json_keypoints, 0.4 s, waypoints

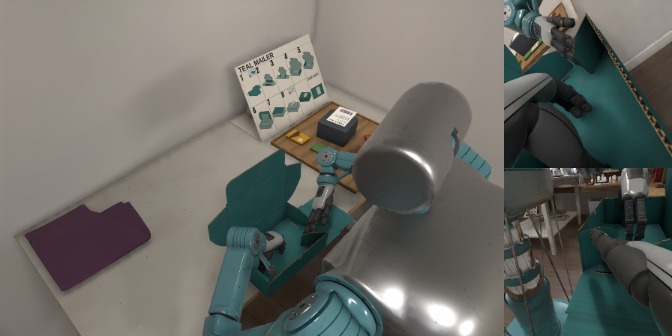R 305 -248 832, -70 15 -70, 16 99 5, 30, tips 55 104 75, 27 144 96, 4 153 102. L 370 -24 836, 1 -2 -100, -13 99 -2, 83, tips 15 4 124, 21 -93 126, 4 -96 125. Base. Camera -54 513 1818, 50 -54 -67, -73 -68 0
{"right": {"points": [388.5, -266.1, 916.2, 300.7, -272.7, 831.1, 308.6, -223.6, 833.7], "thumb": [55.3, 103.8, 74.5], "index": [26.5, 144.0, 96.4], "middle": [4.5, 153.3, 101.9]}, "left": {"points": [368.9, -22.6, 956.3, 363.1, 26.9, 835.5, 376.1, -75.7, 837.1], "thumb": [15.2, 4.2, 124.5], "index": [21.3, -92.9, 126.1], "middle": [4.1, -95.6, 124.8]}, "base": [0.0, 0.0, 0.000]}

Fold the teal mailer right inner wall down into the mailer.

{"right": {"points": [368.6, -324.9, 916.8, 281.0, -315.9, 831.5, 297.4, -268.9, 834.2], "thumb": [55.3, 103.8, 74.4], "index": [26.5, 143.2, 96.3], "middle": [4.6, 153.3, 101.9]}, "left": {"points": [368.5, -20.0, 942.1, 362.7, 22.8, 821.6, 373.8, -65.3, 822.5], "thumb": [15.2, -1.5, 125.3], "index": [21.3, -93.8, 125.9], "middle": [4.1, -94.6, 125.8]}, "base": [0.0, -0.1, 0.000]}
